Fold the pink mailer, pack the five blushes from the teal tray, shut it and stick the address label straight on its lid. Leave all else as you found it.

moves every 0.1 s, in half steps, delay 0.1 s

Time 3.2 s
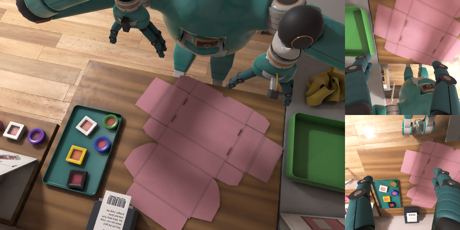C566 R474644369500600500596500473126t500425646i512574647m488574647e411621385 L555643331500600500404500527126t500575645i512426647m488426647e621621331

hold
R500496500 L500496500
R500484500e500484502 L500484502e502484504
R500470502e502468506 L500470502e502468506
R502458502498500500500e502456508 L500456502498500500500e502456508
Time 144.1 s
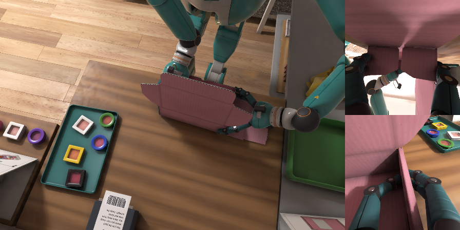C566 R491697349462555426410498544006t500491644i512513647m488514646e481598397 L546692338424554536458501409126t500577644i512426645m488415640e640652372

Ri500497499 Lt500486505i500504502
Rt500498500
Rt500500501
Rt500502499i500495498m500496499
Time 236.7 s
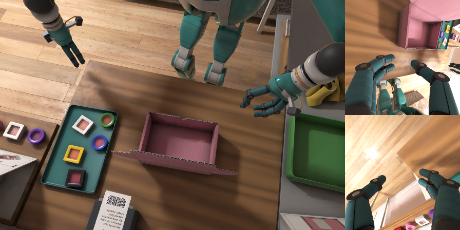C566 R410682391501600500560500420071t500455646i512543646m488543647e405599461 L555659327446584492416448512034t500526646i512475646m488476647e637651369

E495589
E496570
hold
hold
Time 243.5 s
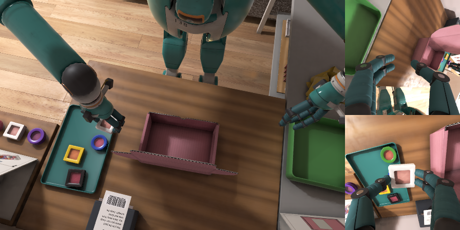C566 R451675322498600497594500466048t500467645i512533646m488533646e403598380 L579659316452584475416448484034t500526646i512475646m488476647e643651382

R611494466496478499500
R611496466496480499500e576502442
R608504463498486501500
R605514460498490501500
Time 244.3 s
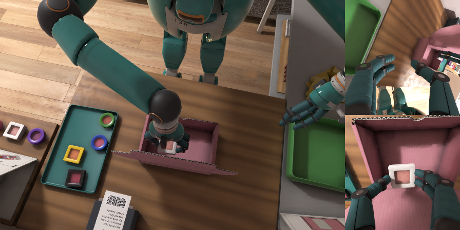C566 R496680305499600494599500483048t500467645i512533646m488533646e439604356 L579659316452584475416448484034t500526646i512475646m488476647e643651382

R531576484
R508576493
R499560498
R498538501
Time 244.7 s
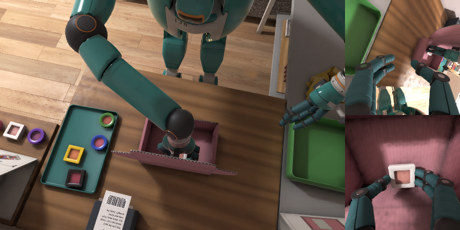C566 R502696302499600494598500482048t500467645i512533646m488533646e450615354 L579659316452584475416448484034t500526646i512475646m488476647e643651382

R500518500
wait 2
R498502501t500512497i500491498m500490498
Rt500504500i500497500m500497500
Rt500499500i500501500m500501500
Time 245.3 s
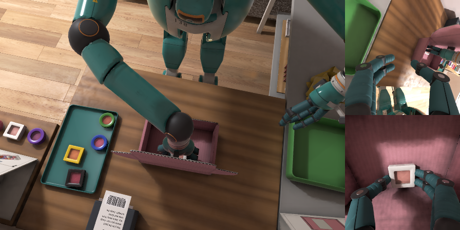C566 R502699302499600493598500482048t500467645i512533646m488533646e450618354 L579659316452584475416448484034t500526646i512475646m488476647e643651382

Rt500498500i500502500m500502500
Rt500497500i500503500m500503500
R500502500t500496500i500504500m500504500
Rt500489500i500510500m500508500
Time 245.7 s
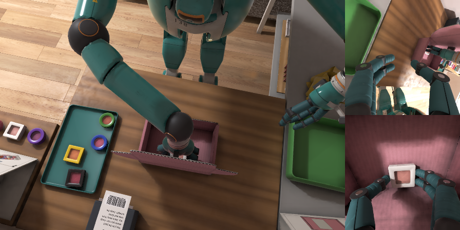C566 R502699302499600493598500482053t500465645i512535646m488535647e450618354 L579659316452584475416448484034t500526646i512475646m488476647e643651382

Rt500488500i500511500
Rt500489500i500511500
Rt500493500
R500492500i500505501
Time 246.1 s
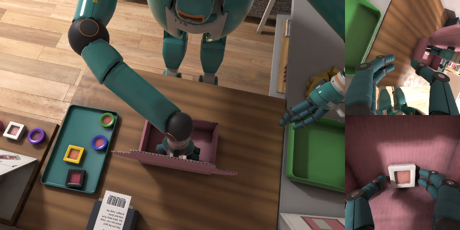C566 R502699302499600493598500482072t500454645i512544646m488543647e450618354 L579659316452584475416448484034t500526646i512475646m488476647e643651382

R500452500t500501500i500501501
R496408501t500505500i500496500m500498500
R473400515t500511500i500490500m500494500
R445416530501498502500t500501500i500499500m500499500
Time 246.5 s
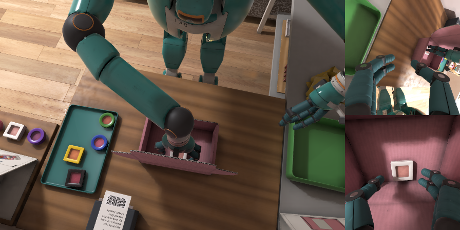C566 R501690302499600493598500482075t500453645i512547647m488543647e448612354 L579659316452584475416447484034t500526646i512475646m488476647e643651382

R419440541501496502500t500499500i500499500m500502500
R405458545502496499500i500501500e403458539
R398474548504496499500
R395480544504494501500
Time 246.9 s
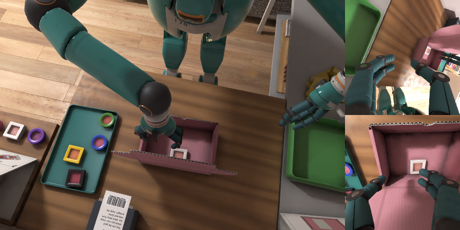C566 R486676310499600493599500484070t500455645i512543647m488542647e430601360 L579659316452584475416447484034t500526646i512475646m488476647e643652382

R391486541504494501500m500501500
R390496537506496500500
R387502528508498499500
R385506516506498500500
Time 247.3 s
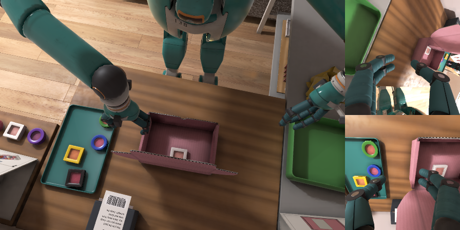C566 R463673319499600496599500488071t500455645i512543647m488543647e411598372 L579659316452584475416447484034t500526646i512475646m488476647e643652382

R387516496504502499500
R393524475504506499500e478510524
R397530455503508501500
R403534445501510502500
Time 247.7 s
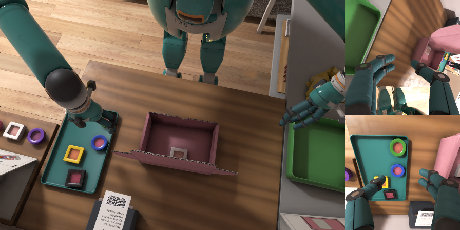C566 R439676319501600500599499487071t500455645i512543647m488543647e402599382 L579659316452584475416447484034t500526646i512475646m488476647e643652382

R408540441500512500500
R414534441498512501500
R447522465
R481508487
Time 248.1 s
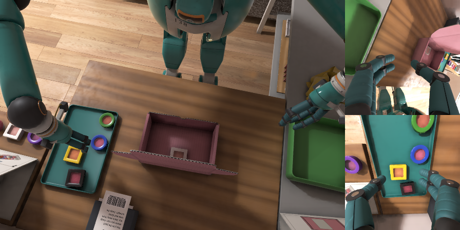C566 R418683307501600501598499479071t500455645i512543647m488543647e404606378 L579659316452584475416448484034t500526646i512475646m488476647e643651382

hold
hold
R502502499500502500500
hold
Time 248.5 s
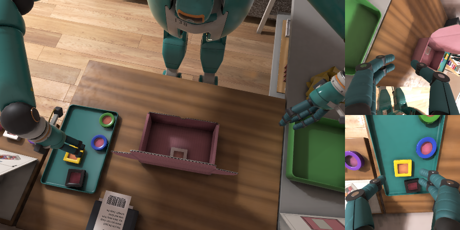C566 R416684306500600500598500478071t500455645i512543647m488543647e405607377 L580659316452584475416448484034t500526646i512475646m488476647e643651382

R500506500t500501500
R499532498t500505500i500497500m500497500
R501560497t500502500i500498500m500498500
R501560497t500505500i500496500m500496500
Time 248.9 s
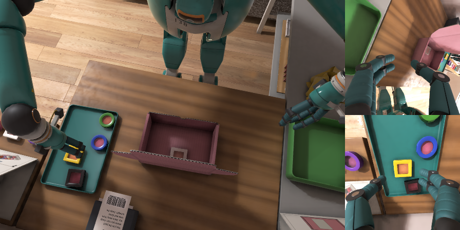C566 R416686305500600500597500477069t500456645i512543647m488543647e405608377 L580659316452584475416448484034t500526646i512475646m488476647e643651382

R499542498t500499500i500499500m500499500
R500534500t500499500
R500530500i500501500m500501500
R500520500
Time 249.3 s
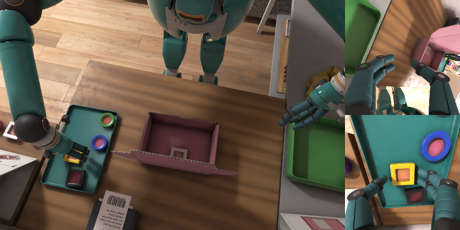C566 R416697305500600500597500477065t500458645i512540647m488540647e407614375 L579659316452584475416448484034t500526646i512475646m488476647e643651382

hold
hold
Rt500504500i500496500m500496500
Rt500507500i500494500m500494500
Rt500510499i500493499m500493499
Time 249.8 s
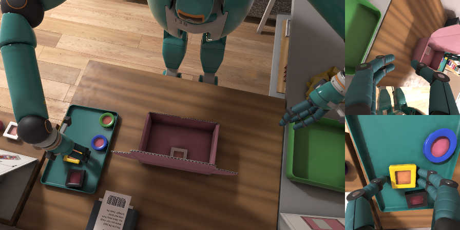C566 R416699305500600500597500477066t500458645i512540647m488540647e407615375 L580659316452584475416448484034t500526646i512475646m488476647e643651382

Rt500519497i500486498m500486498
Rt500526494i500480496m500481496
Rm500482496
R502492499t500523494i500482496m500482496
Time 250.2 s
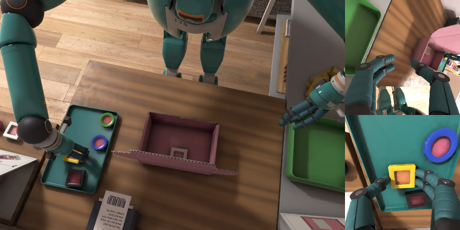C566 R416699305500600500597500477049t500467644i512533646m488533646e407615375 L579659316452584475416448484034t500526646i512475646m488476647e643651382

R503450501t500521495i500483497m500483497
R505404503t500520495i500484497m500484497
R524390515500496500500t500518495i500485497m500485497
R549406535500494500500t500517496i500486497m500486497
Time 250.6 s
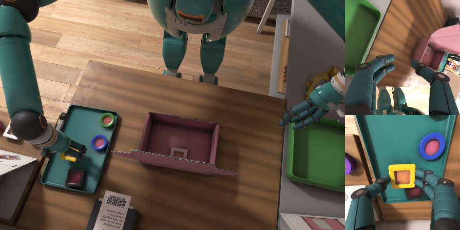C566 R416689305500600500597500477048t500467645i512533646m488533646e405610376 L579659316452584475416448484034t500526646i512475646m488476647e643651382

R575438550500490500500t500516496e483450524
R592466559502488499500i500487498m500487498
R603482559502488499500t500515497
R609484553500490500500
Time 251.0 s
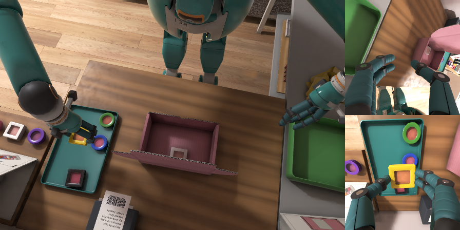C566 R431675315500600500599500484048t500467645i512533646m488533646e402599381 L579659316452584475416447484034t500526646i512475646m488476647e643651382

R615490537498494501500m500488498
R618494521498498501500
R621500503496502499500t500515497i500489498m500489498
R622504493496504499500t500514497e567498441
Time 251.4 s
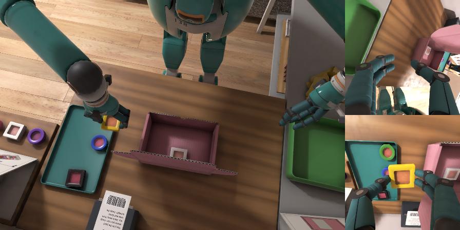C566 R455672323499600498599501489049t500467645i512532646m488532646e406597377 L579659316452584475416448484034t500526646i512475646m488476647e643651382

R622508486496504499500
R621516484496504499500
R618526483497506499500
R612538481
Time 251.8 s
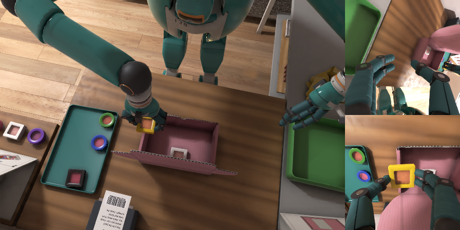C566 R482674320499600494599500486049t500467645i512532646m488532646e422598364 L579659316452584475416448484034t500526646i512475646m488476647e643651382

R598552483499504498500
R575566486497504499500
R544578492
R516580497
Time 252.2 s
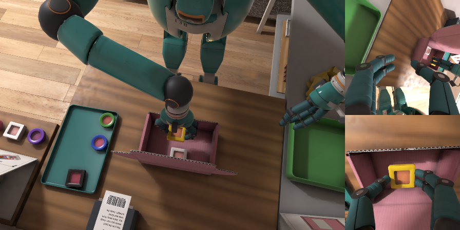C566 R503685317499600494598500482049t500467645i512532646m488532646e441607356 L580659316452584475416448484034t500526646i512475646m488476647e643651382

R500566500500500500500
R498540501
R497518499
hold
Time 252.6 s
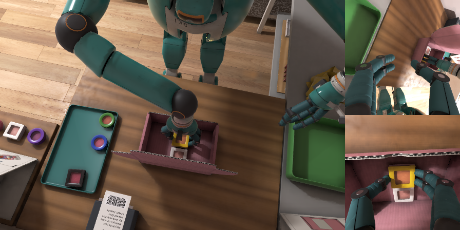C566 R504699316499600493598500482049t500467645i512532646m488532646e444615355 L579659316452584475416448484034t500526646i512475646m488476647e643651382

R500502500
hold
Rt500510498i500492499m500492499
Rt500504500i500497500m500497500
Rt500499500i500501500m500501500
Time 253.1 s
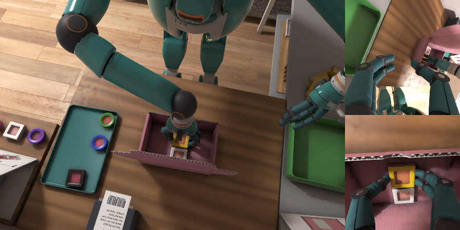C566 R504699316499600493598500482049t500466645i512532646m488532647e444615355 L579659316452584475416448484034t500526646i512475646m488476647e643652382

Rt500498500i500502500m500502500
Rt500497500i500504500m500503500
Rt500496500i500505500m500504500
Rt500490500i500511500m500509500
Rt500490500i500512501
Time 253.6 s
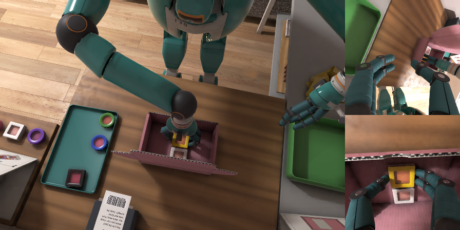C566 R504699316499600493598500482055t500463645i512535646m488536647e444615355 L579659316452584475416448484034t500526646i512475646m488476647e643652382

Rt500491500i500512501
Rt500497500i500509500
R500494500t500501500i500507500
R500454500
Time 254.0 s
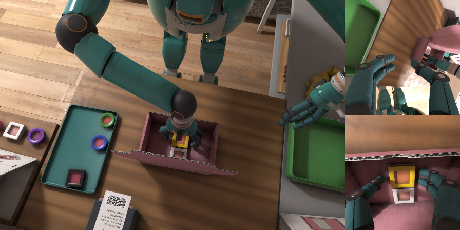C566 R504699316499600493598500482074t500453645i512545647m488543647e444615355 L579659316452584475416448484034t500526646i512475646m488476647e643652382

R496412501t500502500i500499500e486442502
R472400505i500495500e466432511
R445416511500498500500
R418438514500496500500
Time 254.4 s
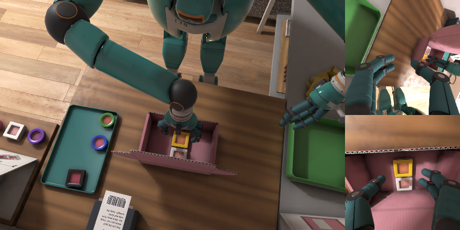C566 R502685317499600493598500482073t500455645i512547647m488543647e440606356 L580659316452584475416447484034t500526646i512475646m488476647e643652382

R401460517503496501500
R392472516503496501500i500499500
R390480516504494501500
R389488515506494500500
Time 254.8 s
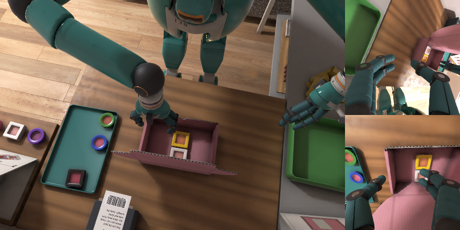C566 R482674320499600493599500485072t500455645i512544647m488543647e422599364 L579659316452584475416447484034t500526646i512475646m488476647e643652382

R389494513506496500500
R387498503506496498500e443492552
R390504491506496498500
R397510468504496501500
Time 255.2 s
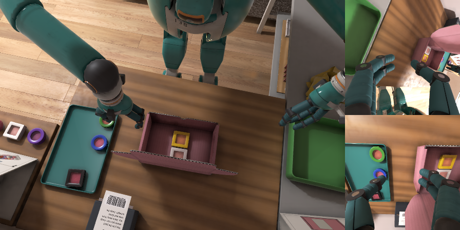C566 R458673323500600498599500489072t500455645i512544647m488543647e407597376 L579659316452584475416447484034t500526646i512475646m488476647e643652382

R407518446
R422522426503498501500
R433526414500498500500
R438528411
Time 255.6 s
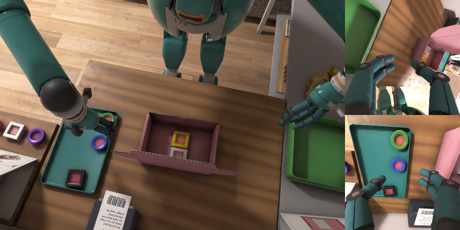C566 R438676312500600501600500491072t500455645i512544647m488543647e405601377 L579659316452584475416448484034t500526646i512475646m488476647e643652382

R443528413
R455522431
R468516447
R473512456
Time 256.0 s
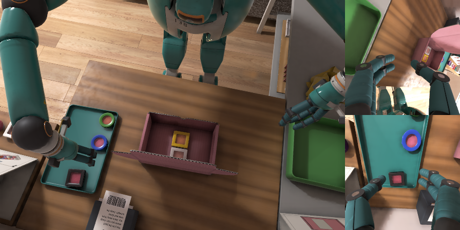C566 R426681295501600501600499491072t500455645i512544647m488543647e416609368 L579659316452584475416448484034t500526646i512475646m488476647e643651382

R474514458
R479512467498498501500
R490506482
hold
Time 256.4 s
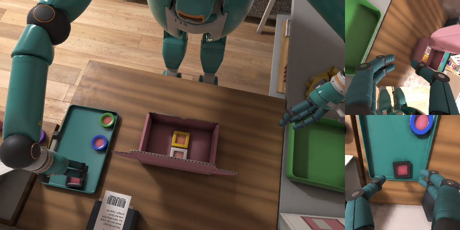C566 R420684287501600500600499492072t500455645i512544647m488543647e428615360 L579659316452584475416448484034t500526646i512475646m488476647e643651382

hold
hold
hold
R499528498t500501500i500499500m500499500
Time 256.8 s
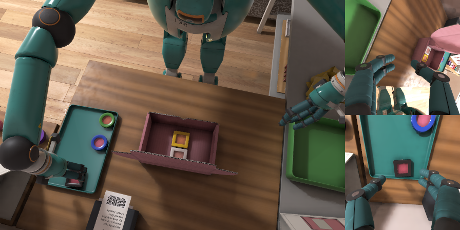C566 R420684286500600500600500492072t500455645i512544647m488543647e430615360 L579659316452584475416448484034t500526646i512475646m488476647e643651382

R499556496t500507500i500495500m500495500
R501562497500498500500t500504500i500496500m500497500
R502536499t500508500i500494500m500494500
R500512500t500499500i500499500m500499500
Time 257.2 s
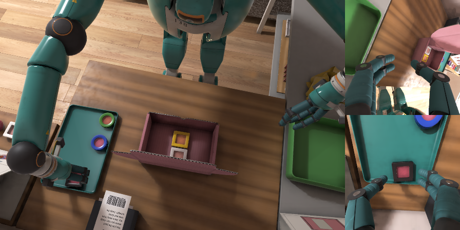C566 R420693286500600500600500493064t500459645i512541647m488540647e436622358 L579659316452584475416448484034t500526646i512475646m488476647e643652382

Rt500499500m500501500
Rm500502500
Rt500499500
hold
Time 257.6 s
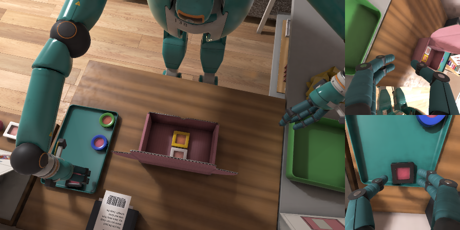C566 R420694286500600500600500493063t500459646i512539647m488540647e437623358 L579659316452584475416448484034t500526646i512475646m488476647e643651382

hold
R497506499494500502500
R500512500489500504500
R499516503486500502500
R503518501
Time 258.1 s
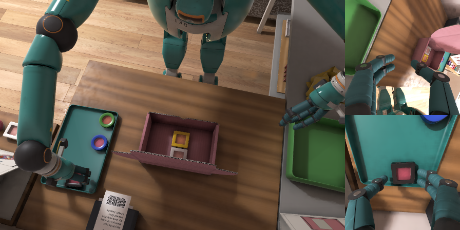C566 R420696286498600494600501493063t500459646i512539647m488540647e429621361 L579659316452584475416448484034t500526646i512475646m488476647e643652382

R501520502496500499500
R502516499
hold
hold
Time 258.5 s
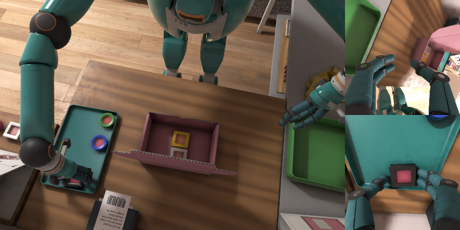C566 R420699286499600491600501493063t500459646i512540646m488540647e424621363 L580659316452584475416447484034t500526646i512475646m488476647e643651382

hold
Rt500503500i500497501m500497500
Rt500505500i500495501m500495500
Rt500505500m500495500
Rt500505500i500495500m500495500
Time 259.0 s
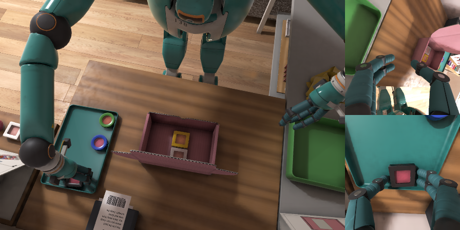C566 R420699286499600491600500493059t500462646i512539646m488538647e424621363 L580659316452584475416448484034t500526646i512475646m488476647e643652382

Rt500505500i500495500m500495500
Ri500495500m500495500
Rt500500499i500495500m500500499
Rt500499500i500495500
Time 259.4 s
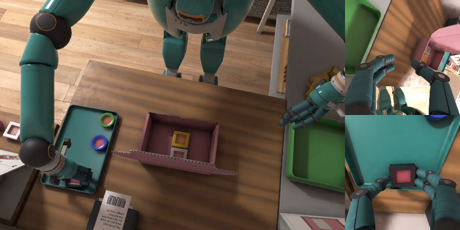C566 R420699286499600491600500493052t500466646i512537647m488534647e424621363 L580659316452584475416447484034t500526646i512475646m488476647e643652382

R496500499
R496460499i500495500
R499412503i500495500
R515392520501500502500t500509498i500495499m500494499
R529408545504500501500t500518495i500489497m500487498
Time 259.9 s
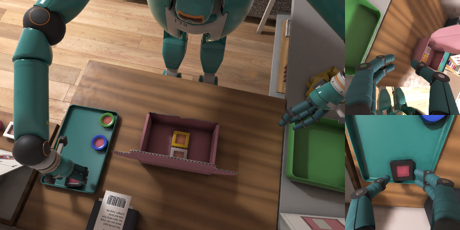C566 R420690286499600491600501493051t500465646i512532647m488534646e421616364 L579659315452584475416448484034t500526646i512475646m488476647e643651382

R545438568506502498500t500501500i500499500m500500501
R557466585508502498500t500496501m500501501e448450548
R564484595508502498500t500493503
R567486596508502498500t500498501
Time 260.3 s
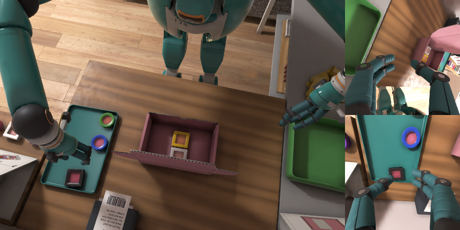C566 R429676299499600494600501492040t500471644i512528646m488530646e409603373 L579659316452584475416447484034t500526646i512475646m488476647e643652382

R573488590508502498500
R582490579506502498500
R597494549504504499500
R609496518500504500500
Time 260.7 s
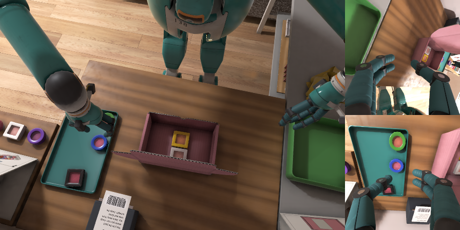C566 R444673318499600497600500491043t500469645i512529646m488530646e404597380 L579659316452584475416447484034t500526646i512475646m488476647e643652382

R614500489497504499500e558498446
R615502472496504499500
R612508462496506499500
R609514459496506499500
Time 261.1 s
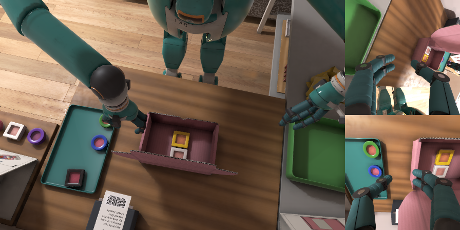C566 R468673317499600495599500487043t500469645i512529646m488530646e415597369 L579659316452584475416448484034t500526646i512475646m488476647e643652382

R603522454
R600530451498504501500
R592542454
R580554460499504498500
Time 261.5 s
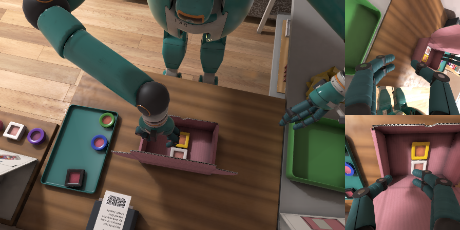C566 R490677308498600494599500484043t500469645i512529646m488530646e435602358 L579659316452584475416448484034t500526646i512475646m488476647e643651382

R548568474
R518576490
R501562497
R498542501
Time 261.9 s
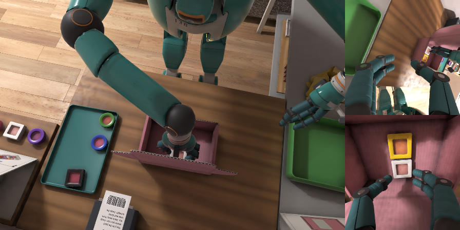C566 R502691302499600494598500482043t500469645i512529646m488530646e449612354 L580659316452584475416448484034t500526646i512475646m488476647e643651382

R497520499
R500508500
hold
hold
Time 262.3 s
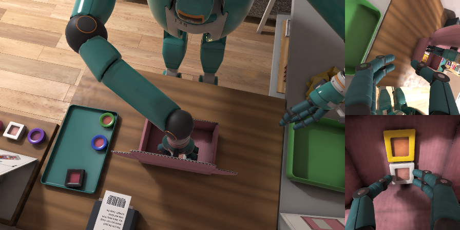C566 R502696302499600493598500482043t500469645i512529646m488530646e450615354 L579659316452584475416448484034t500526646i512475646m488476647e643651382

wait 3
R499498503
hold
R500500500
hold
